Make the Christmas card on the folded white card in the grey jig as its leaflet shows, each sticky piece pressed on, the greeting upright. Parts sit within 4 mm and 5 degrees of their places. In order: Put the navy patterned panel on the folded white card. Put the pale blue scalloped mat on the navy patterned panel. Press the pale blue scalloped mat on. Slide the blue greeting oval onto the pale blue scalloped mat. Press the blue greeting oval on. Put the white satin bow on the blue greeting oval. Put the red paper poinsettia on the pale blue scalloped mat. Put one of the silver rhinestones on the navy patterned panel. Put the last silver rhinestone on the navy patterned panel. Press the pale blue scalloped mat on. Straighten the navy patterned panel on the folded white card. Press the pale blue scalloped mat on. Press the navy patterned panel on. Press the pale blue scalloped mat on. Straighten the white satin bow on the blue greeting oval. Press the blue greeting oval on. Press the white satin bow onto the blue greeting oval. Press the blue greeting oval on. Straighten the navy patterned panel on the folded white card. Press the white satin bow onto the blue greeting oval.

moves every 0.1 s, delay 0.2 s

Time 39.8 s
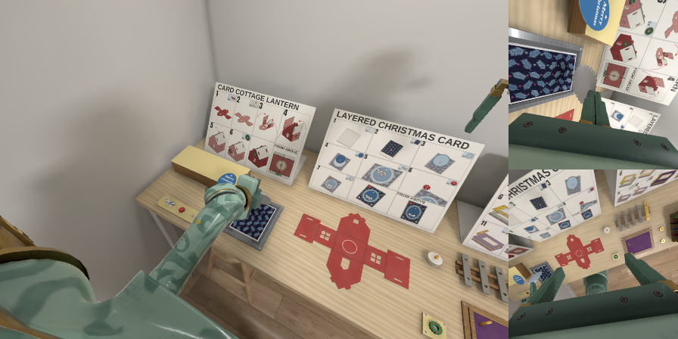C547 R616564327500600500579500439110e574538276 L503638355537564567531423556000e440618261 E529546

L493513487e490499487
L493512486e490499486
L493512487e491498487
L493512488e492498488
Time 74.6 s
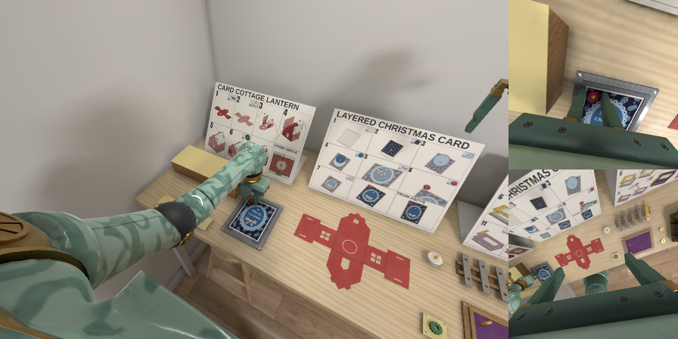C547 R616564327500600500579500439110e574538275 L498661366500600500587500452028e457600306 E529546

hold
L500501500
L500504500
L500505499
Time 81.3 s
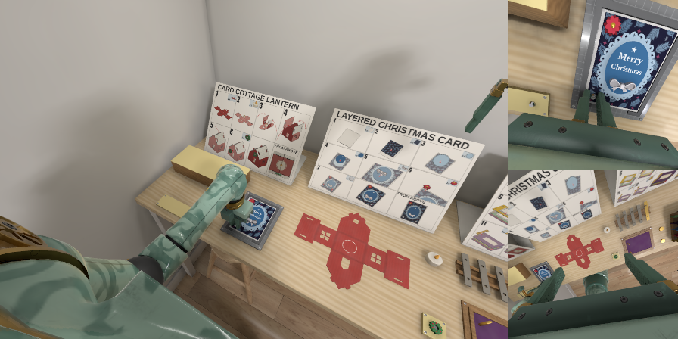C547 R616564327500600500579500439110e574538276 L485663343501600500587499452015e444614283 E529546

L497499501
L497494501
L497491501
L498491501
L500495499500500500484
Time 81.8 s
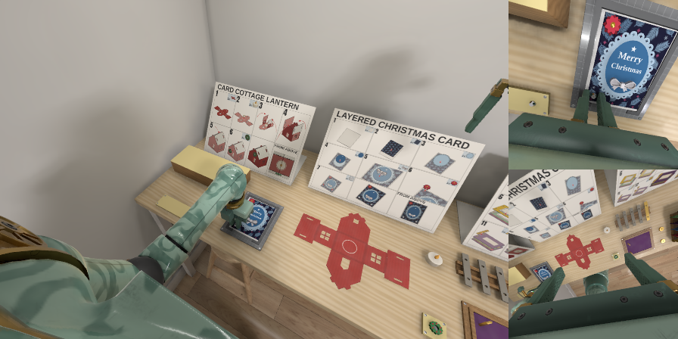C547 R616564327500600500579500439110e574538275 L484661343501600500588499452015e444614283 E529546

hold
L500501500
L500504500
L500505499
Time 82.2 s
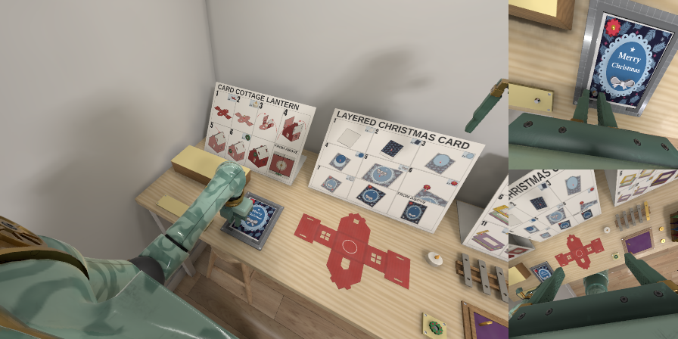C547 R616564327500600500579500439110e574538275 L484660343501600500588499452006e444614283 E529546

L500506499
L499504500
L499504500
hold
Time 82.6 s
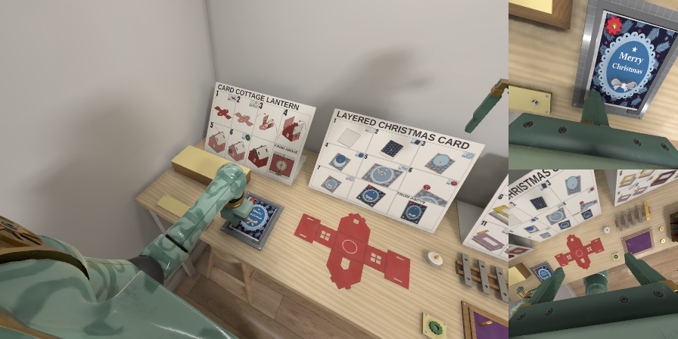C547 R616564327500600500579500439110e574538276 L485662343501600500588499452000e444614283 E529546

hold
hold
hold
L497494500
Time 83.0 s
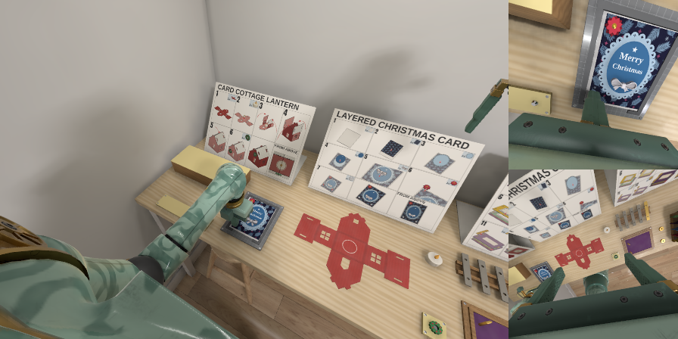C547 R616564327500600500579500439110e574538276 L485662343501600500588499452000e444614283 E529546

L493486500
L482480502
L470480502500500500523
L461487504
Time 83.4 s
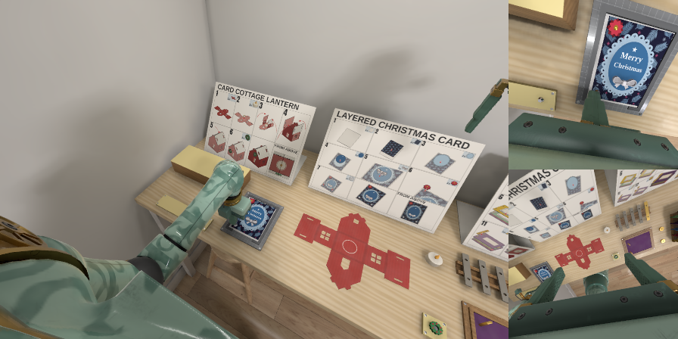C547 R616564327500600500579500439110e574538275 L481657343501600500588499452000e443614282 E529546

L457495505
L458500505
L464503504
L474505503
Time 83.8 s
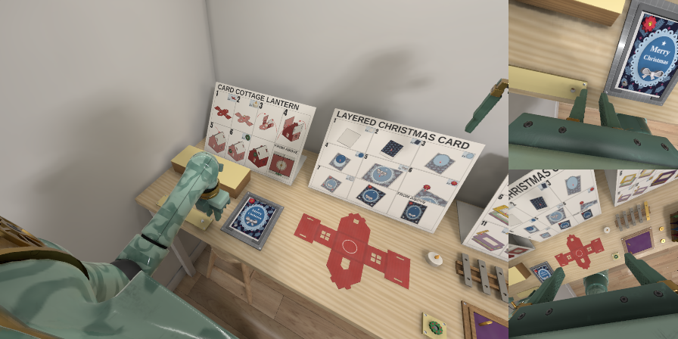C547 R616564327500600500579500439110e574538275 L464654345501600500587499451023e433613281 E529546

L483506501
L491504500
hold
hold
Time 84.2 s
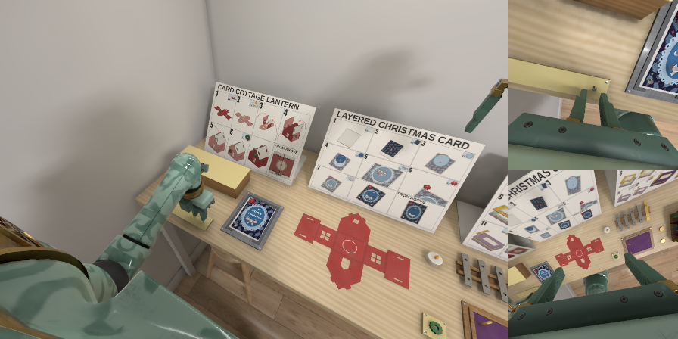C547 R616564327500600500579500439110e574538275 L456656346501600500587499452023e428612280 E529546

hold
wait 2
L503507500
L506514501
L505516500
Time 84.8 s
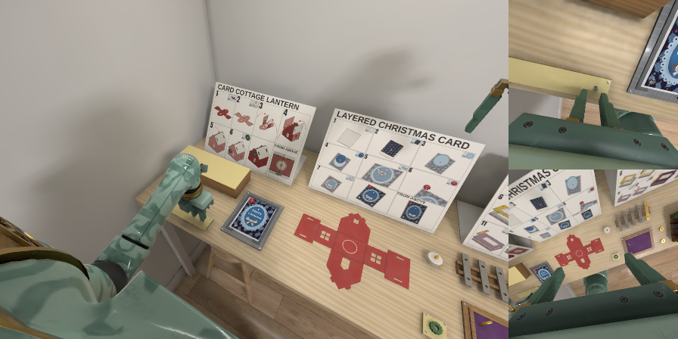C547 R616564327500600500579500439110e574538276 L456657346501600500588499452023e428612280 E529546

L502513500
L500508499
hold
hold
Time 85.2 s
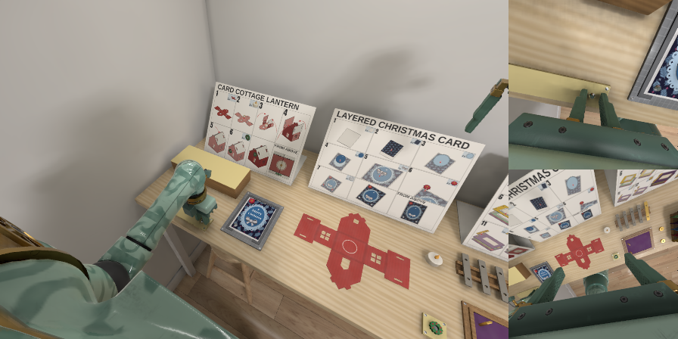C547 R616564327500600500579500439110e574538275 L457663346501600500588499452023e428612280 E529546

hold
L500500500500500500486
hold
L501500499
L501500499500500500497
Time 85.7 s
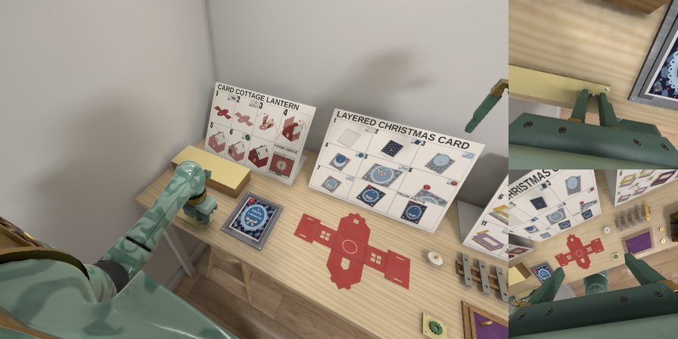C547 R616564327500600500579500439110e574538276 L457663346500600500588500452011e428612280 E529546

L501500499500500500497
L501500499500500500497
hold
hold
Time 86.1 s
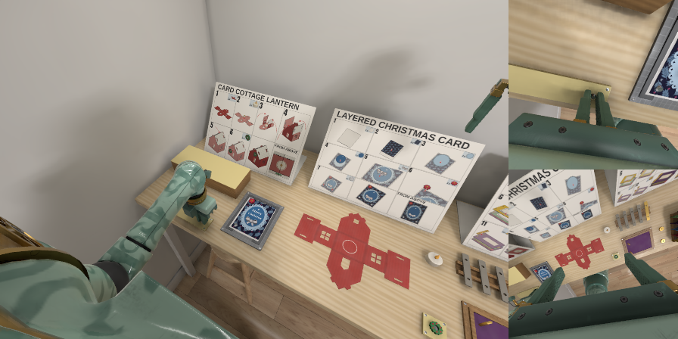C547 R616564327500600500579500439110e574538276 L457663346500600500587500452010e428612280 E529546

L504489498
L511480496
L526479493
L540484489
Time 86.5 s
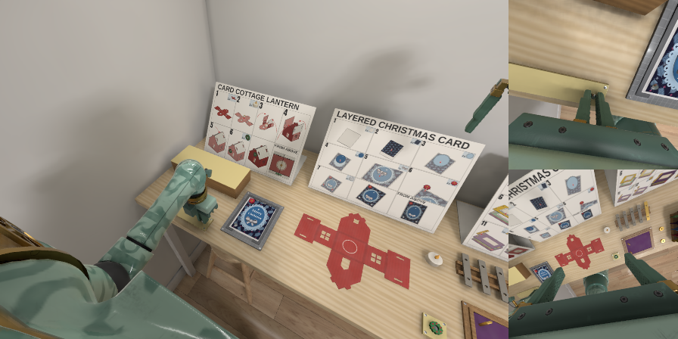C547 R616564327500600500579500439110e574538275 L459659345500600500588500452010e430613280 E529546

L549491486
L551497485
L551499485
L551501485
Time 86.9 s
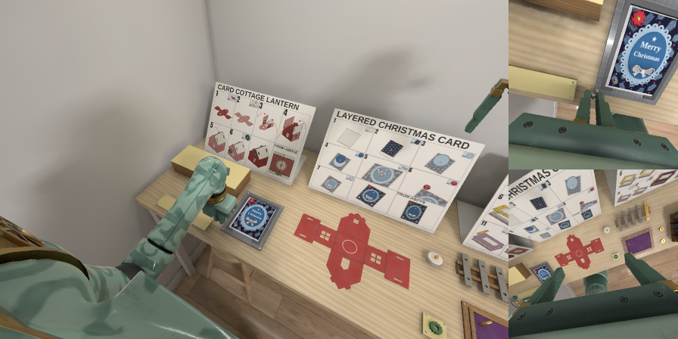C547 R616564327500600500579500439110e574538275 L478654340500600500588500452010e442615279 E529546

L546505486
L540510488
L525514491
L512515496
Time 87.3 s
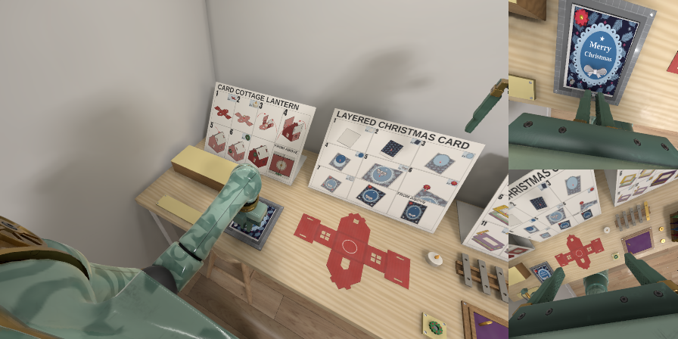C547 R616564327500600500579500439110e574538276 L498657334500600500588500452010e453615279 E529546

L503514499
L500511499
L499507499
hold
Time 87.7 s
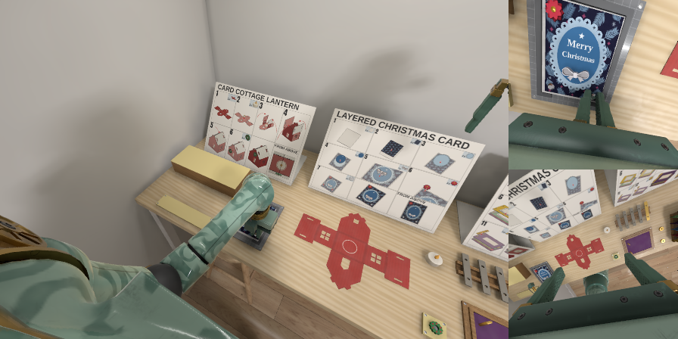C547 R616564327500600500579500439110e574538275 L502663333500600500588500452010e453615280 E529546

hold
hold
L500502499500500500505
hold
L501502499
